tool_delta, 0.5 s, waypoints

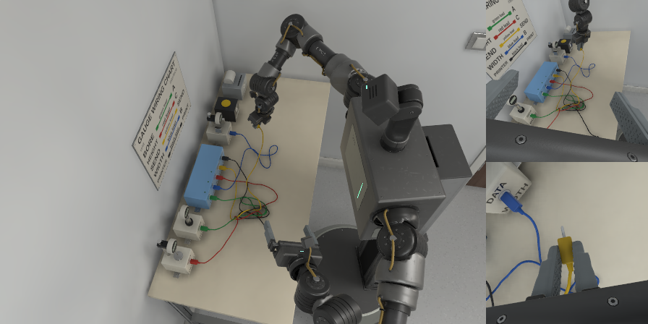R -54 1409 1078, -24 96 16, 72 6 69, 15. L 38 1015 417, -21 36 91, 90 43 4, 110. Base. Camera 2345, -7 85 53, 100 8 0

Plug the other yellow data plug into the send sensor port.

R592565560516515445485 L500500500 B500500500
